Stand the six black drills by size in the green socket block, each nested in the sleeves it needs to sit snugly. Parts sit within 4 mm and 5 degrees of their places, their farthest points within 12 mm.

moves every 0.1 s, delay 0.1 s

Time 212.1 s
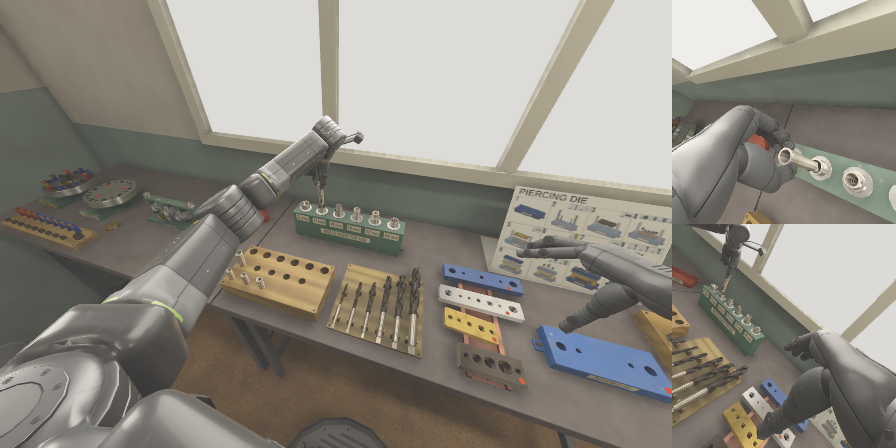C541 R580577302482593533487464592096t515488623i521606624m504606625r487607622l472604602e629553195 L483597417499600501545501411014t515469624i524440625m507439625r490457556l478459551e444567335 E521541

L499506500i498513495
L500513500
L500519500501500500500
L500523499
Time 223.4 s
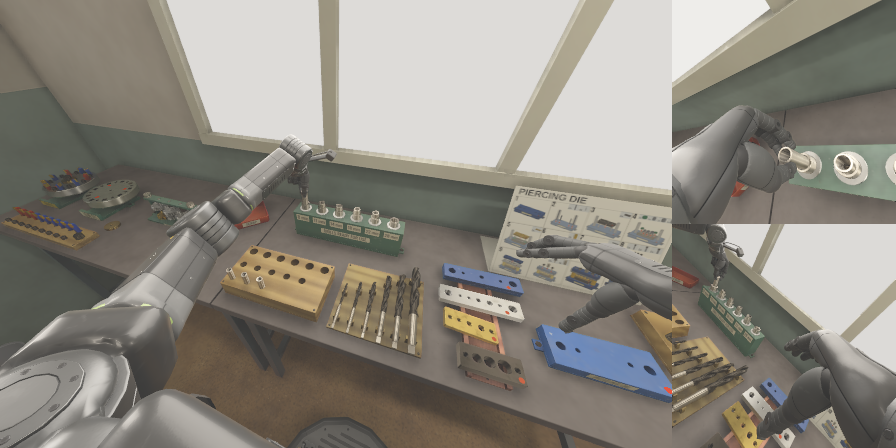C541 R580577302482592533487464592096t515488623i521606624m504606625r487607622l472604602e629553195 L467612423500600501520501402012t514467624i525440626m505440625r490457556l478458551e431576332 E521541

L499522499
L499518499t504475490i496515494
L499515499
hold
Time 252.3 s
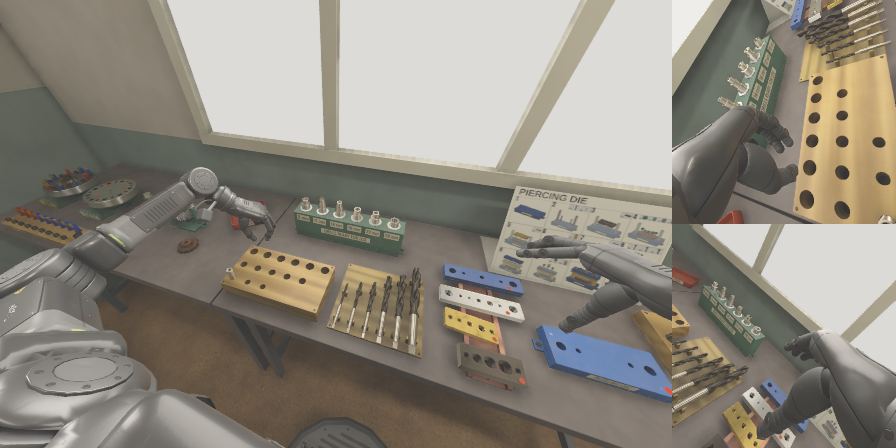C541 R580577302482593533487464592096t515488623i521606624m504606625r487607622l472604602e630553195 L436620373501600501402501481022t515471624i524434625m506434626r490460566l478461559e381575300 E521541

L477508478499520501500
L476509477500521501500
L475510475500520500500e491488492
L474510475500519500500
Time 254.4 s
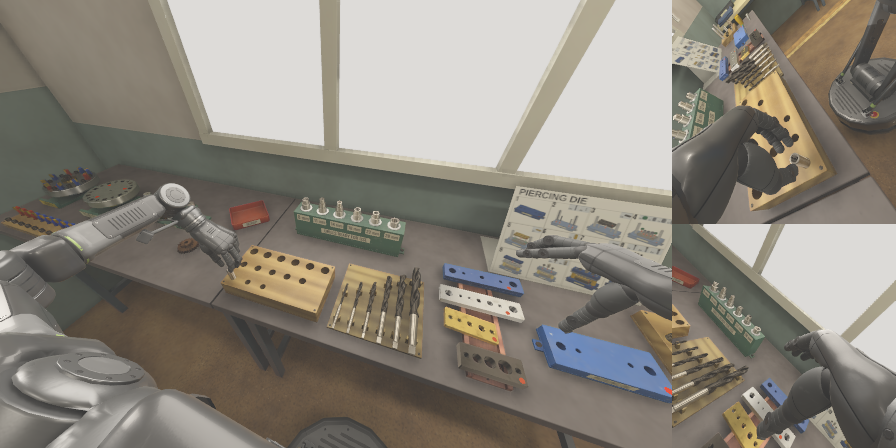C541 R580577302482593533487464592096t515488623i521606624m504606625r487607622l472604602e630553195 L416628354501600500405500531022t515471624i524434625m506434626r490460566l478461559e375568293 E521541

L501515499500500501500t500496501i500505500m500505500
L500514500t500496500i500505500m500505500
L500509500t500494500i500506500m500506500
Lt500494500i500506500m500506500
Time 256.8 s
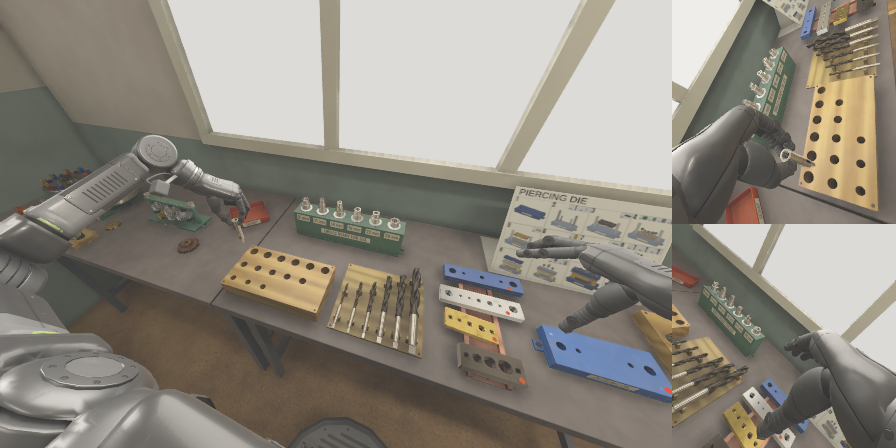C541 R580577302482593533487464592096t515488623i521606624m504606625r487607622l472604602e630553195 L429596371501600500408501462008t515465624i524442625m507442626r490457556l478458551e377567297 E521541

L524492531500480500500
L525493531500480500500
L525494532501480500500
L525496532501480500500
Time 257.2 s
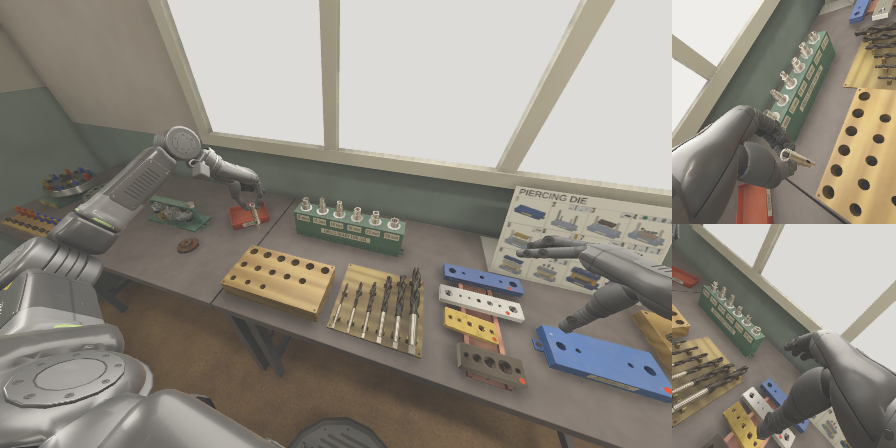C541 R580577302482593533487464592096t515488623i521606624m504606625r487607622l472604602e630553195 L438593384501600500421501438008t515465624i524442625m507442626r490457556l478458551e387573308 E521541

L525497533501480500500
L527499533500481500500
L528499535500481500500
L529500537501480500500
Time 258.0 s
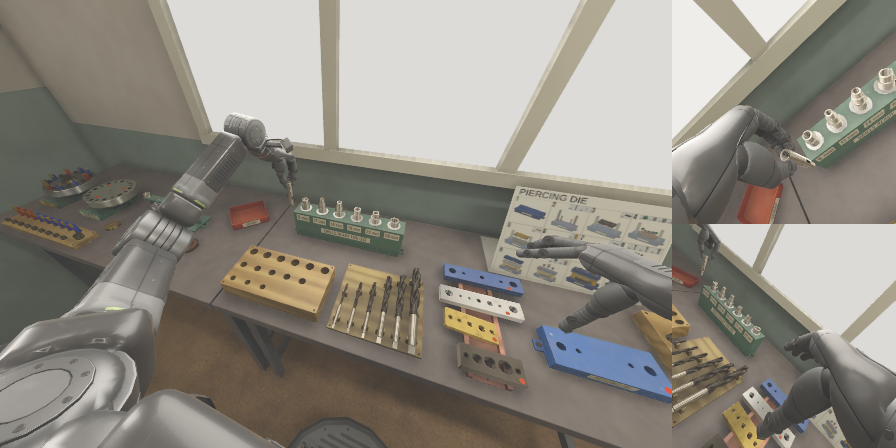C541 R580577302482593533487464592096t515488623i521606624m504606625r487607622l472604602e629553195 L460592413501600501463501407008t515465624i524442625m507442626r490457556l478458551e417574328 E521541

L516502522
L512503516
L509504511
L505504507
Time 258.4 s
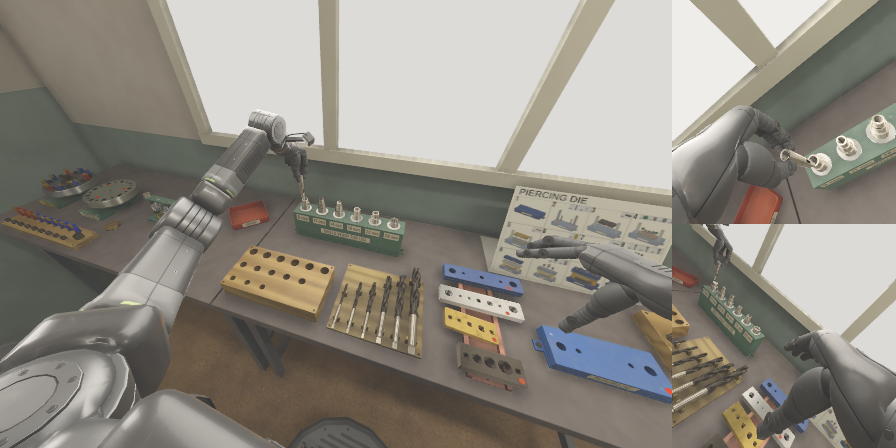C541 R580577302482593533487464592096t515488623i521606624m504606625r487607622l472604602e629553195 L467593421501600501469501405008t515465624i524442625m507442626r490457556l478458551e427571332 E521541

L502502503
hold
hold
hold
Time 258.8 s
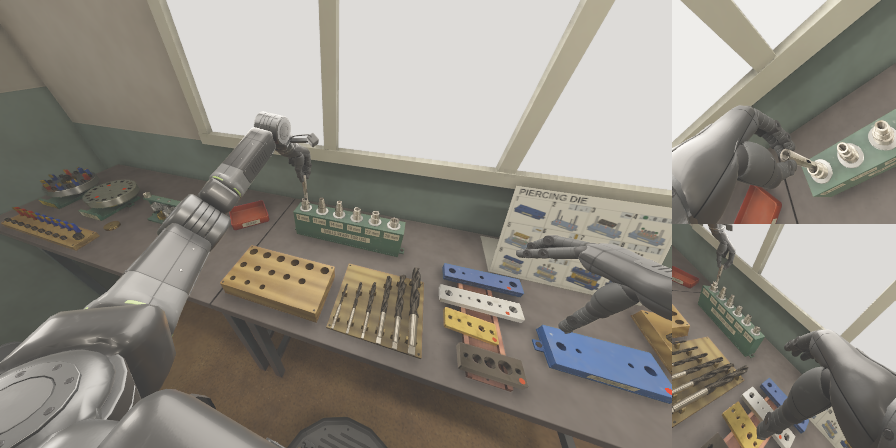C541 R580577302482593533487464592096t515488623i521606624m504606625r487607622l472604602e629553195 L468594423501600502469502405008t515465624i524442625m507442626r490457556l478458551e428571332 E521541

hold
L499498499
L498498499
hold
hold
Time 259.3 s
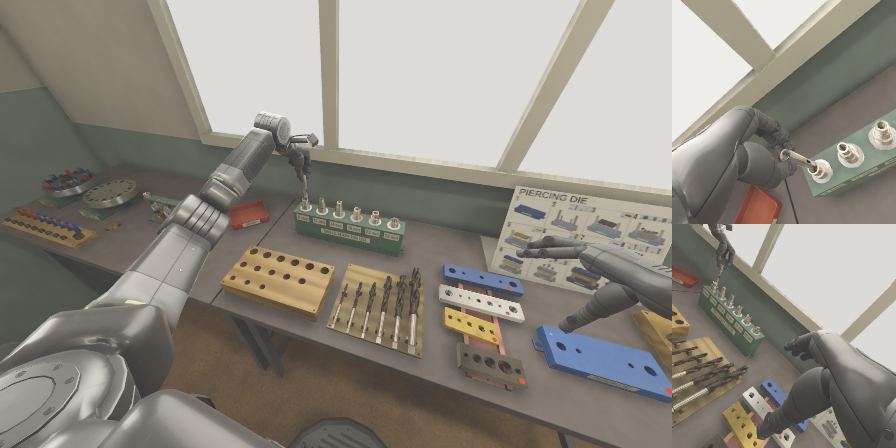C541 R580577302482593533487464592096t515488623i521606624m504606625r487607622l472604602e629553195 L468594423501600502469502405008t515465624i524442625m507442626r490457556l478458551e428571332 E521541

hold
L498502498
L497505498499500501500
L497507498
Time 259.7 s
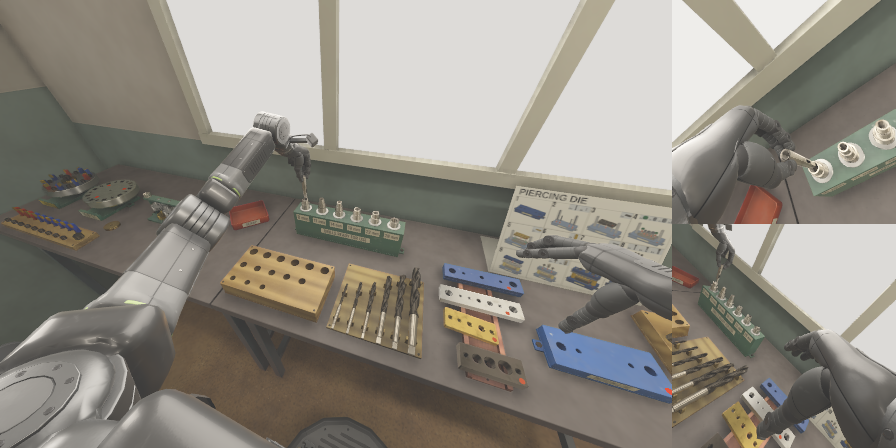C541 R580577302482593533487464592096t515488623i521606624m504606625r487607622l472604602e629553195 L467595423501600502469502405008t515465624i524442625m507442626r490457556l478458551e427571332 E521541

L499507499
hold
Lt503481493i498509497m499510495
hold
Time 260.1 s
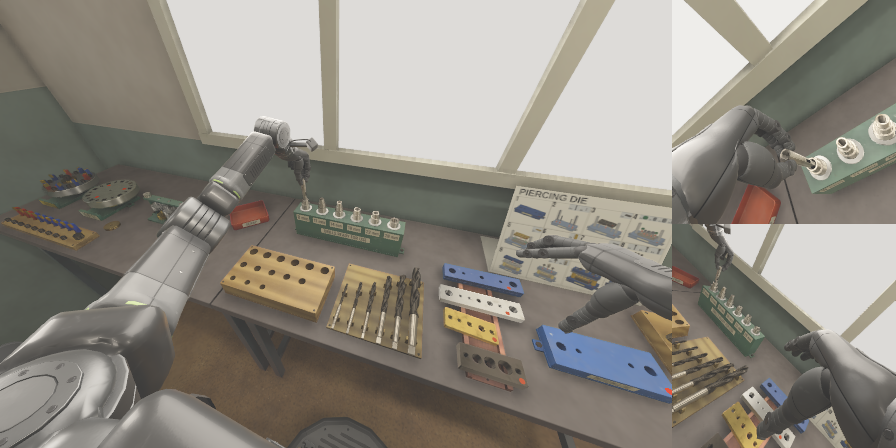C541 R580577302482593533487464592096t515488623i521606624m504606625r487607622l472604602e629553195 L467597423500600501469501405008t515465624i524442625m507442626r490457556l478458551e427572332 E521541

hold
hold
L500506499t502480492i498510496m499510495
L500514499t502478492i498511496m499511495
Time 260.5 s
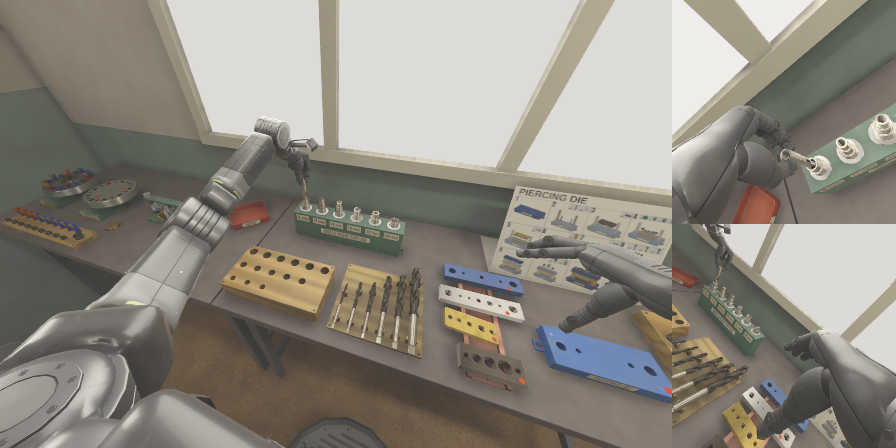C541 R580577302482593533487464592096t515488623i521606624m504606625r487607622l472604602e629553195 L467598423500600501469501405008t516465624i524441626m507442625r490457556l478458551e427572332 E521541

L500526499e496510496
L499533499
L499534499
L499531499
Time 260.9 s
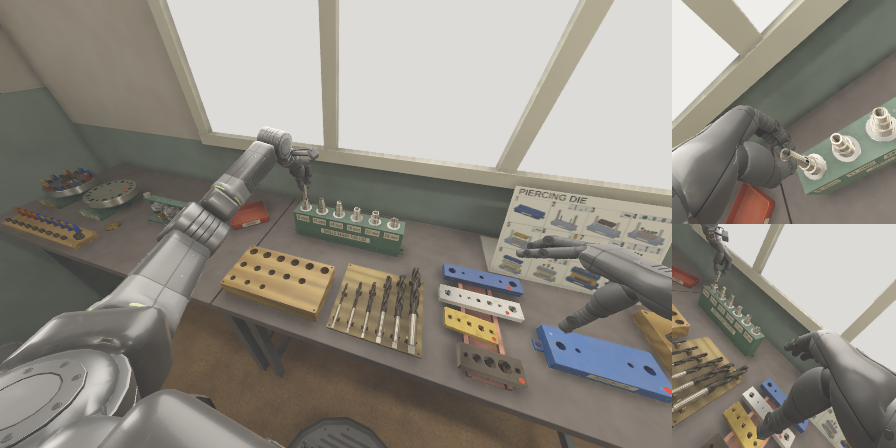C541 R580577302482592533487464592096t515488623i521606624m504606625r487607622l472604602e629553195 L467607423500600501469501405007t516464624i524441625m506442625r490457556l478458551e426577331 E521541

L499523500
L499517499
L499510499
hold
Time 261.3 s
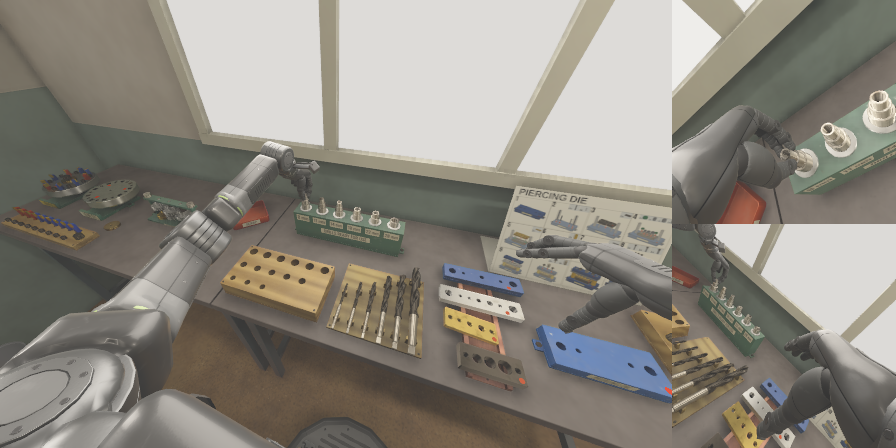C541 R580577302482593533487464592096t515488623i521606624m504606625r487607622l472604602e629553195 L467614423500600501469501405007t516465624i524441625m506442625r490457556l478458551e426579330 E521541

hold
hold
L499502499t501484494i498508497m499508497
L499499499t500494498i499503499m500503499
Lt500501500i500499500m500499500
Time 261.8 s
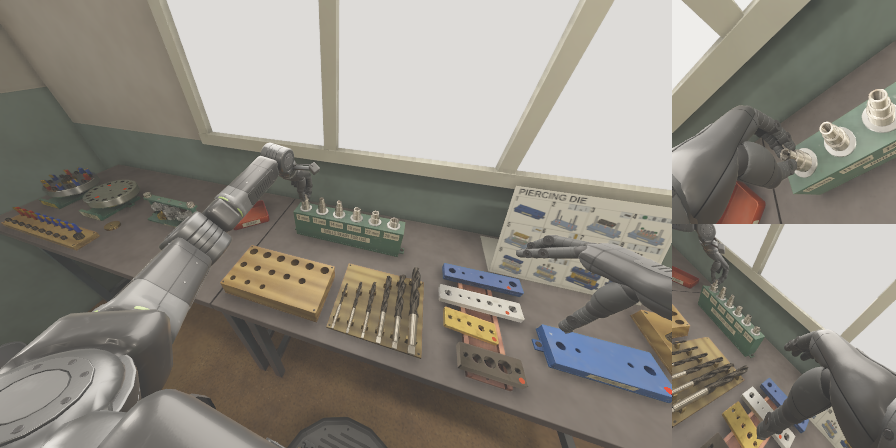C541 R580577302482593533487464592096t515488623i521606624m504606625r487607622l472604602e629553195 L467614423500600501469501405008t516465624i524441626m506443625r490457556l478458551e426579330 E521541

L499498500t500501500i500499500
L499493499500502499500t500502500i500498500m500498500
L500487498500504499500t500502500i500498500m500498500
L501480494500506500500t500505500i500495500m500494500r500501501l500501501
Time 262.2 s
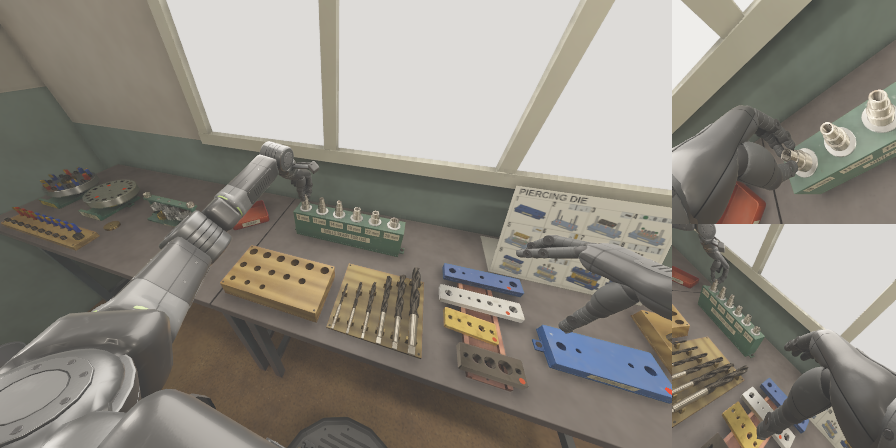C541 R580577302482593533487464592096t515488623i521606624m504606625r487607622l472604602e629553195 L467612422501600501467501406013t516468624i525438626m506440625r490457556l478458551e426578330 E521541

L504478488500508500500t500502500i500498500m500497500r500501502
L508483476501512499500t500503500i499497500m500496500r500503503l501503503
L511492465501515499500i499499500m500499500r500502506l501501505
L513501459500517499500t499501500r500501504l501501503
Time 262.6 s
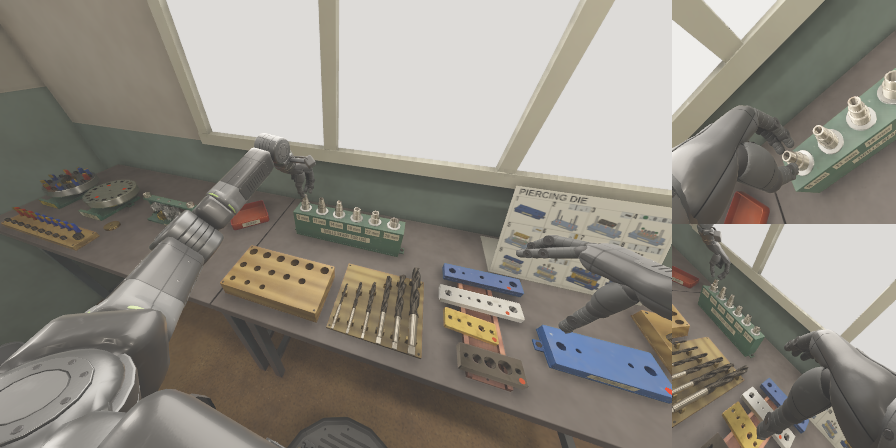C541 R580577302482593533487464592096t515488623i521606624m504606625r487607622l472604602e629553195 L470606414501600502453502412021t516471624i524435626m506435625r490460559l479461554e420579327 E521541

L514505458500519498500r500500503l500500502
L515511459500520498500i500501500r500500502l500500502
L514514461500520498500t500499500r500501503
L513516463500520499500r500500502
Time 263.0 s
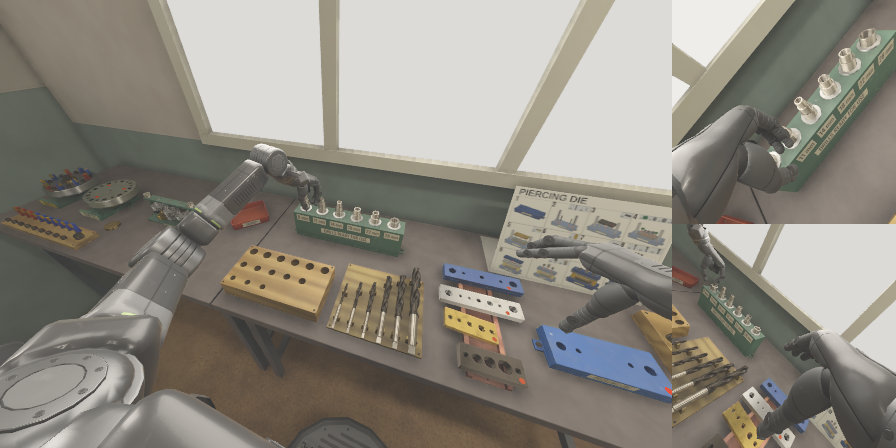C541 R580577302482593533487464592096t515488623i521606624m504606625r487607622l472604602e629553195 L476610398503600502431504427021t515471625i524435626m506435625r491460563l478461557e412585322 E521541

L512516465500520499500r500500502l500500502
L512516466500520499500
L511516468500519498500m500501500r500500502e490506491
L512516467500520498500l501500501
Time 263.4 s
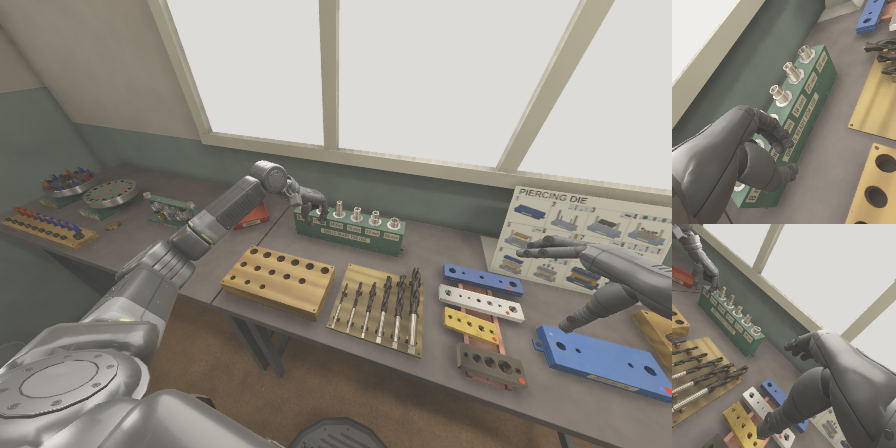C541 R580577302482593533487464592096t515488623i521606624m504606625r487607622l472604602e629553195 L481617385505600501414505449020t515470624i524436626m506435625r491460565l478461559e408589318 E521541

L511516468500520498500i500501500
L511516467500520499500
L512516467500520499500t500498500i500502500
L512516466500519499500t500499500i500501500
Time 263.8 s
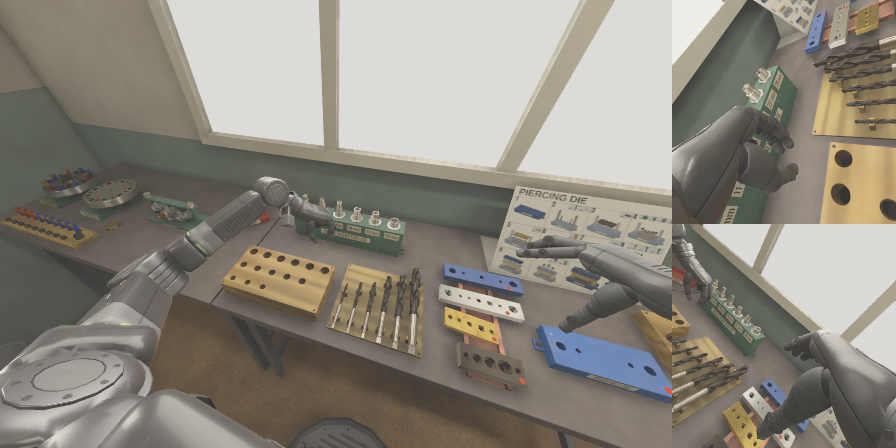C541 R580577302482593533487464592096t515488623i521606624m504606625r487607622l472604602e629553195 L486623372507600500404507475018t515470624i524437626m506436625r491460566l479461559e406592314 E521541

L513517466500519499500
L513517464501520498500m500501500
L513518464501520498500
L513519461500520499500
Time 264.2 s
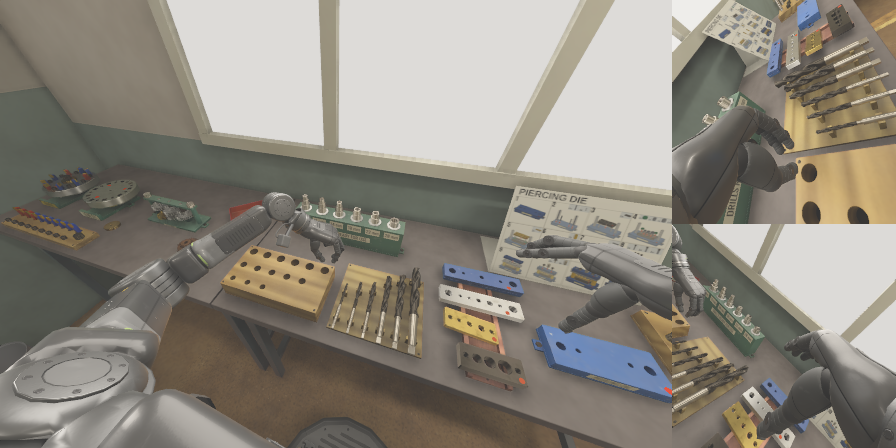C541 R580577302482593533487464592096t515488623i521606624m504606625r487607622l472604602e629553195 L491631358509600499400509502017t515469624i524437626m506437625r491460566l479461559e406596312 E521541

L514520460500519499500t500499500
L515520460500518499500
L514518463500515499500
L510514471500511499500
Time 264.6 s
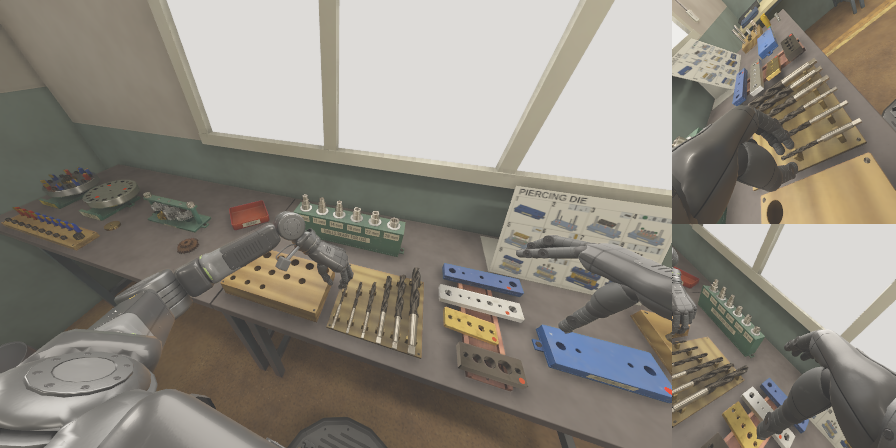C541 R580577302482593533487464592096t515488623i521606624m504606625r487607622l472604602e629553195 L497639342509600497404510526016t515469624i524437626m506437625r491460566l479461559e407601309 E521541

L506509481500506499500
L503504491500503500500
hold
hold
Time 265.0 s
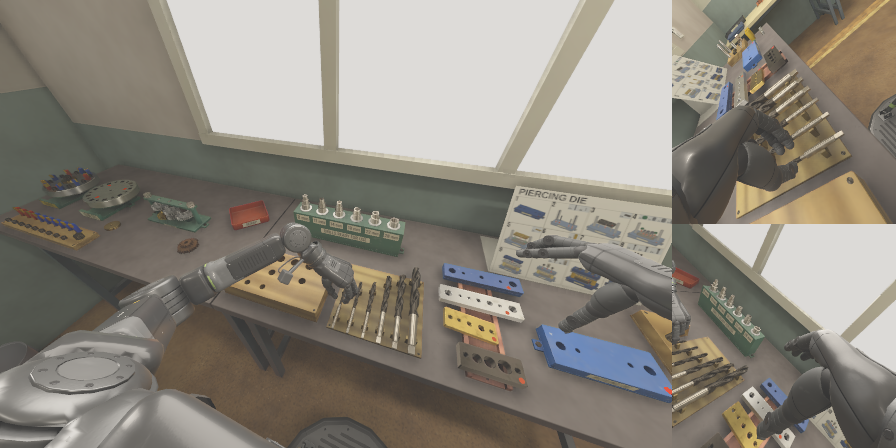C541 R580577302482592533487464592096t515488623i521606624m504606625r487607622l472604602e629553195 L499641337510599497406510532016t515468624i524437626m506437625r491460566l479461559e408603308 E521541

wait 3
L499500501
hold
hold
L500499500
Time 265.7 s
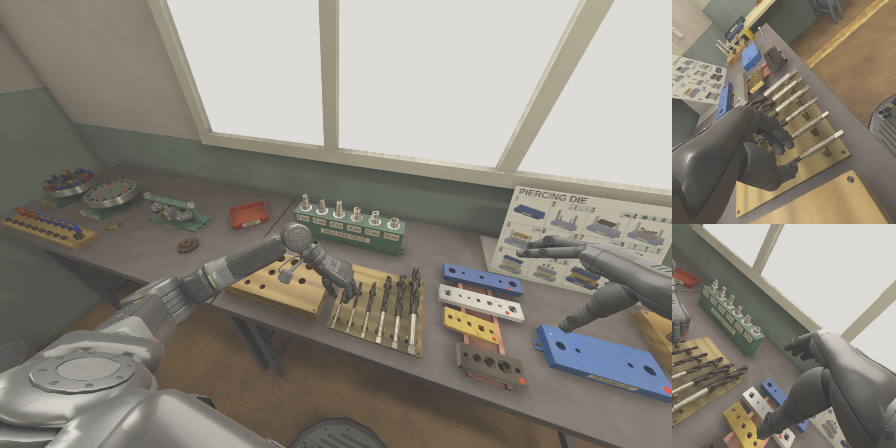C541 R580577302482593533487464592096t515488623i521606624m504606625r487607622l472604602e629553195 L499641337510599497406510532016t515468624i524437626m506437625r491460566l479461559e408603308 E521541

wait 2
L500505500
L500511499500499500500
L500514498
L500513498t500497500i500504500m500503500
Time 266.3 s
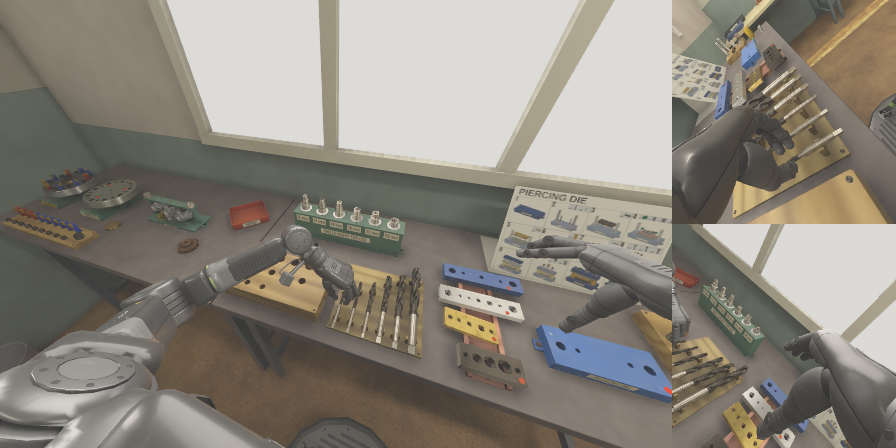C541 R580577302482593533487464592096t515488623i521606624m504606625r487607622l472604602e629553195 L499645337509600497406510531016t515468624i524437626m506437625r491460566l479461559e408604307 E521541

L501509499t500495500i500506500m500505500
Li500506500
Lt500495500i500507500m500505500
L499500500t500495500i500506500m500505500
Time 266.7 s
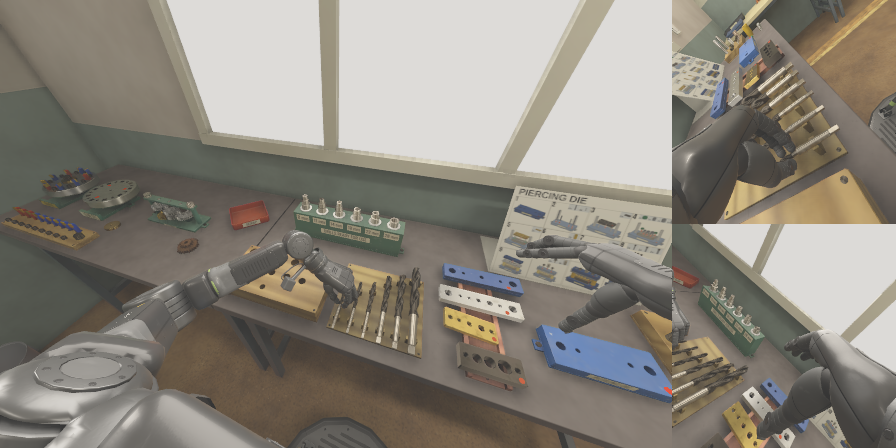C541 R580577302482593533487464592096t515488623i521606624m504606625r487607622l472604602e629553195 L500647337510599497405510531006t515464625i524443626m506442625r491460566l479461559e409605307 E521541

Lt499500500i500502499m500505500
Lt500497498i499504498m500501499
Lt501490497i499506498m500503498r499500498l500500499
Lt502485495i498508498m500505497r500500497l500500497
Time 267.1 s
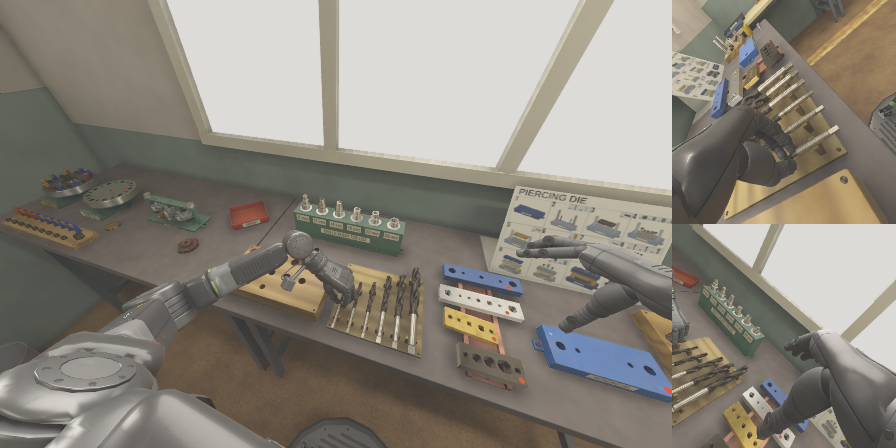C541 R580577302482592533487464592096t515488623i521606624m504606625r487607622l472604602e629553195 L499647337510599497405510531004t515464624i524445626m506444625r490460566l479461559e409605307 E521541

Lt502484495i498509497m500506497
L500496500r500500497
L500490500i498510496r500500497l501500498
L498479502503499500500m499506497l501499498
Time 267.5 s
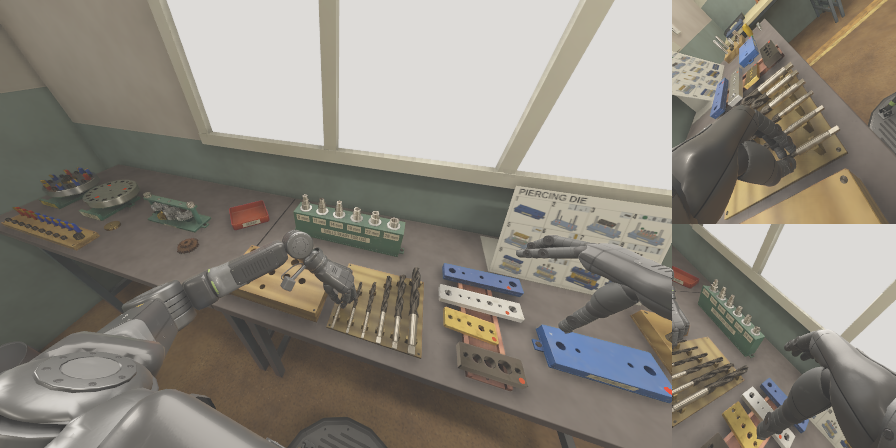C541 R580577302482593533487464592096t515488623i521606624m504606625r487607622l472604602e629553195 L499646336509600497405510531002t515463624i524446626m507445625r490460562l479461556e409604307 E521541

L496466506508497500500r500500497l501499498
L491459513513495500500i497509497r500500497l500500498
L486460521516494500500
L482466527518493501500r500499497l500500498
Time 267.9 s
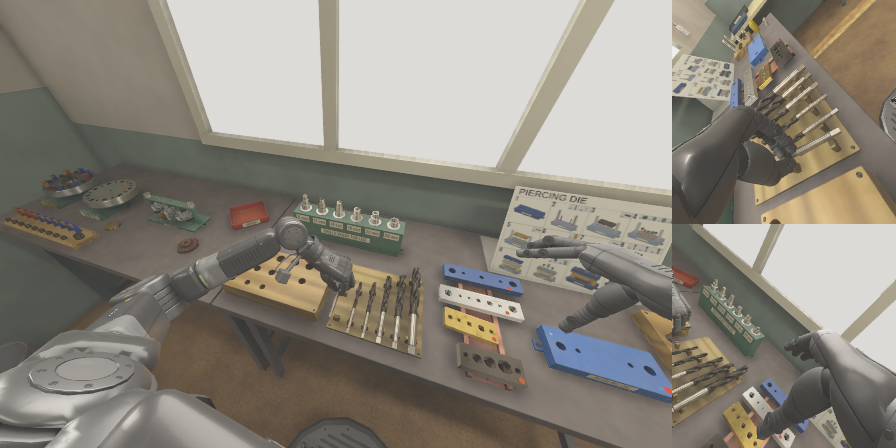C541 R580577302482592533487464592096t515488623i521606624m504606625r487607622l472604602e629553195 L496632342509599513404505527002t515463624i524446626m506445625r491460559l479460554e403598309 E521541

L480471530519493501500
L481476531519494501500
L482478530519494501500r499499499l500499499
L483479529519494501500
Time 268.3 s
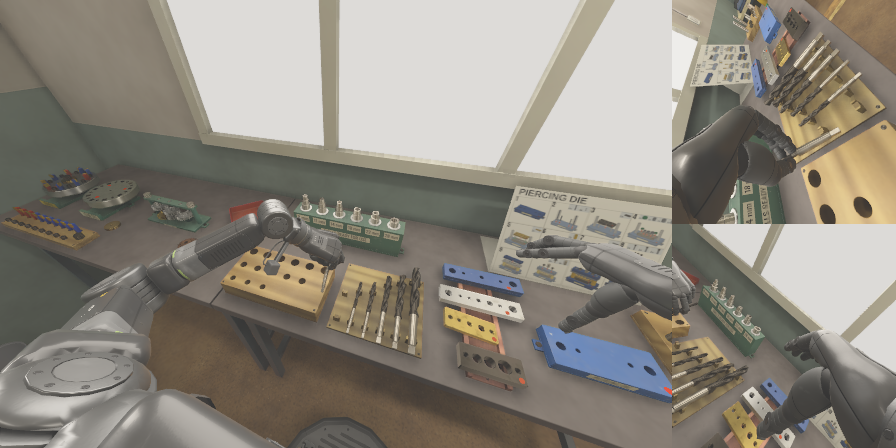C541 R580577302482593533487464592096t515488623i521606624m504606625r487607622l472604602e629553195 L489622355505592539402498518002t515463624i524446626m506445625r490459557l479460552e397592308 E521541

L483480527519493501500
L483481526519493501500r500498499l500499499
L484481526519494500500
L484482526519494500500
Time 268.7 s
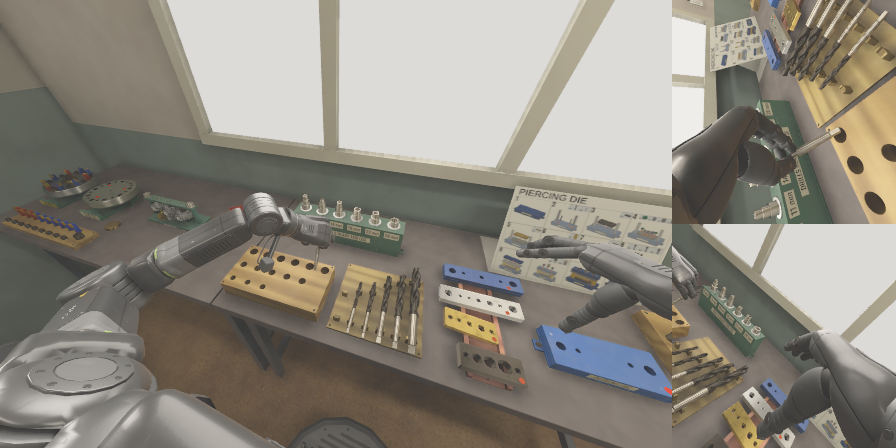C541 R580577302482593533487464592096t515488623i521606624m504606625r487607622l472604602e629553195 L482613367500579562401494508002t515463624i524446626m506445625r490457556l478458551e392589306 E521541

L484482526519493501500
L485482527519493501500
L485482527519493501500
L484482528519493501500
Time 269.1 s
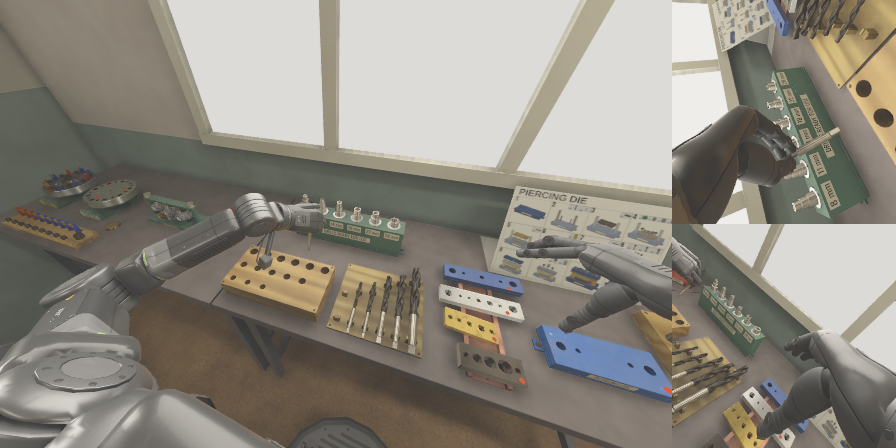C541 R580577302482593533487464592096t515488623i521606624m504606625r487607622l472604602e629553195 L476606379493560580400492497002t515463624i524446626m506445625r490457556l478458551e390588303 E521541

L485482529519493501500
L486482531519494501500
L486483532519494501500
L487483534519493501500
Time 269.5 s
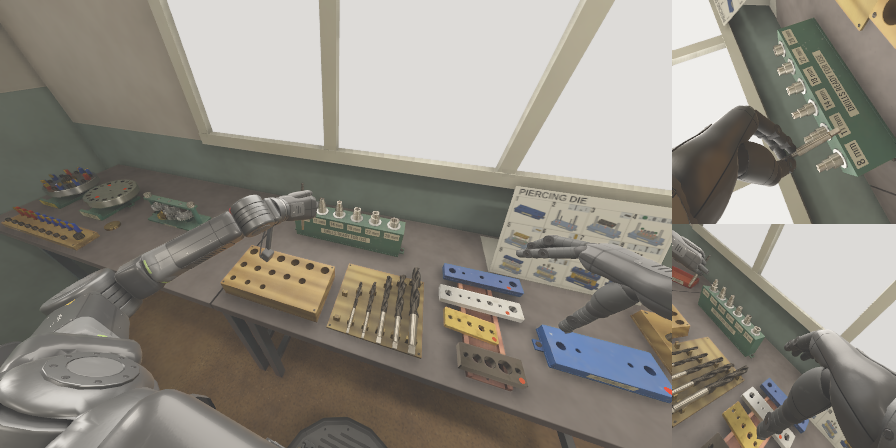C541 R580577302482593533487464592096t515488623i521606624m504606625r487607622l472604602e629553195 L470598391484537591401493486002t515463624i524446626m506445625r490457556l478458551e391591302 E521541

L488482537519493501500
L491484542519494501500
L495485547519494501500
L501492545516494501500
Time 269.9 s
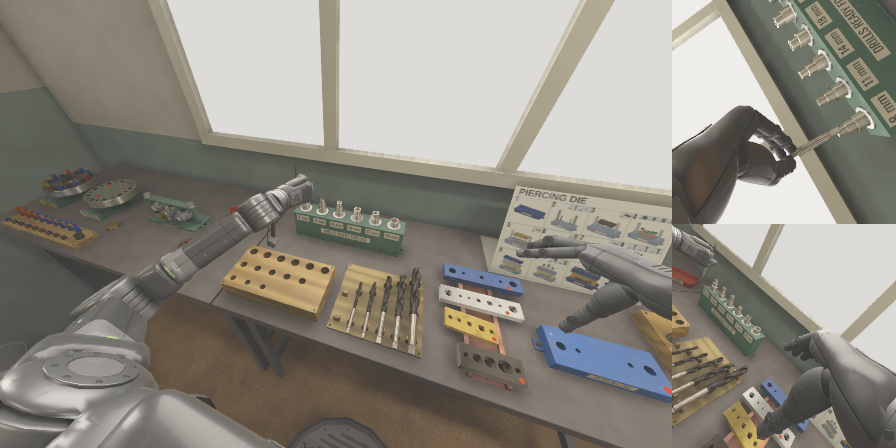C541 R580577302482593533487464592096t515488623i521606624m504606625r487607622l472604602e630553195 L465591408475513596403497476002t515463624i524446626m506445625r490457556l478458551e399598305 E521541

L507497540513495501500
L509503529508497501500
L507506518504499500500
L504506509
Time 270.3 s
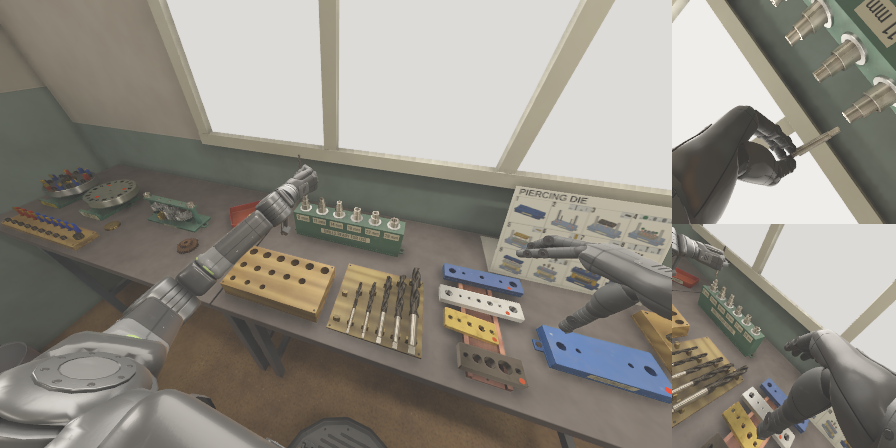C541 R580577302482593533487464592096t515488623i521606624m504606625r487607622l472604602e629553195 L468591421471500596404500471002t515463624i524446626m506445625r490457556l478458551e412605308 E521541

hold
hold
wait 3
L500500499499500500500
L500500499498500499500
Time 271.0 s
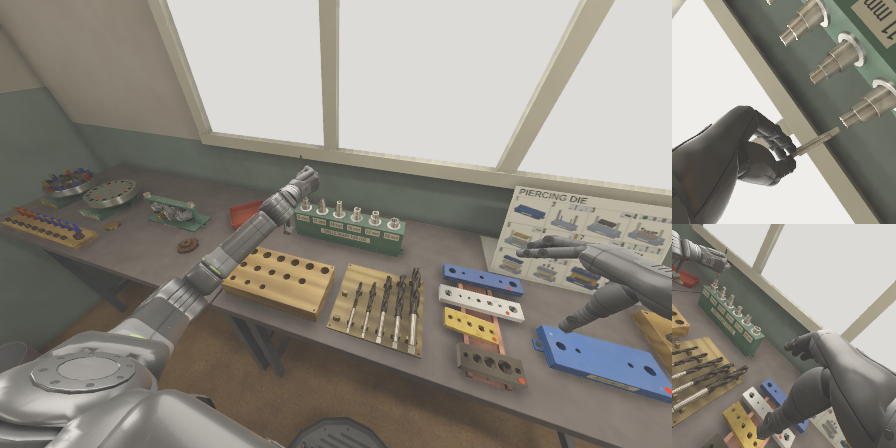C541 R580577302482593533487464592096t515488623i521606624m504606625r487607622l472604602e629553195 L468592422471500596404500471002t515463624i524446626m506445625r490457556l478458551e413605309 E521541

L500501499497500498500
L500502499497500498500
L500504499498500499500
L500504499499500499500
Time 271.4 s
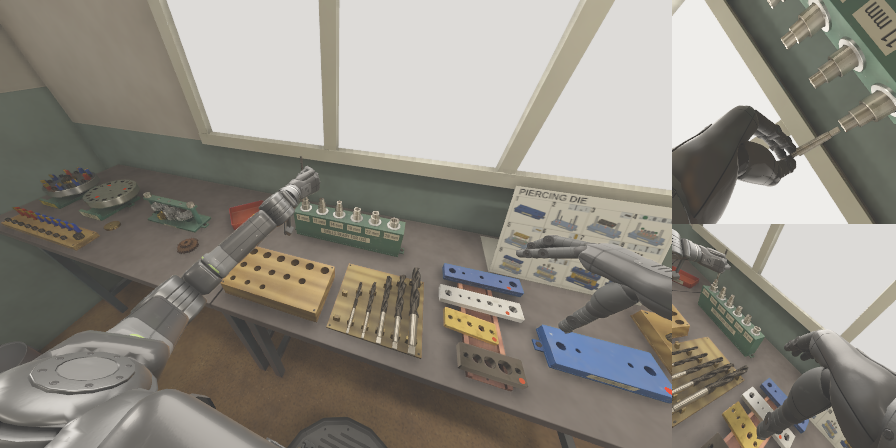C541 R580577302482593533487464592096t515488623i521606624m504606625r487607622l472604602e629553195 L468593422471504596404501471002t515463624i524446626m506445625r490457556l478458551e412604309 E521541

L499503499
hold
hold
hold
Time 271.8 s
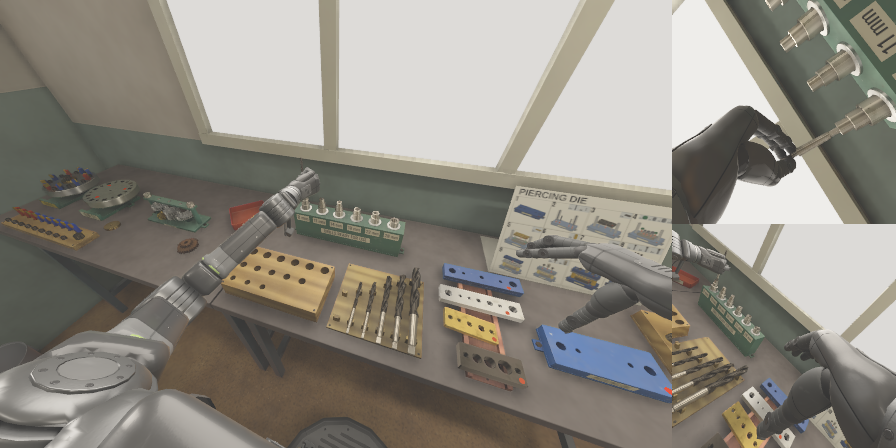C541 R580577302482593533487464592096t515488623i521606624m504606625r487607622l472604602e629553195 L468594422471505596404501471002t515463624i524446626m506445625r490457556l478458551e412605309 E521541

L500502500t503481493i497512495m500507497
L500504500t503480492
hold
Lt504480492
hold
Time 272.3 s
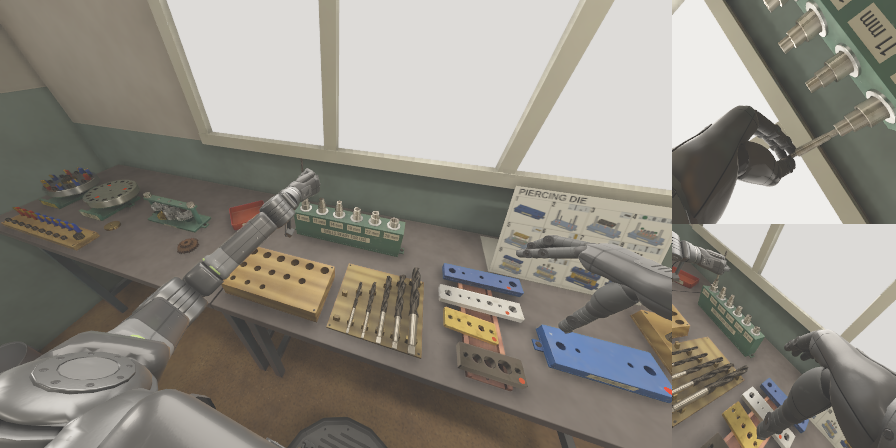C541 R580577302482592533487464592096t515488623i521606624m504606625r487607622l472604602e629553195 L468595422471505596404502471002t514462624i523446626m506445625r490457556l478458551e413605309 E521541

L499502500
hold
L499503500
L499506500
L499507500
hold
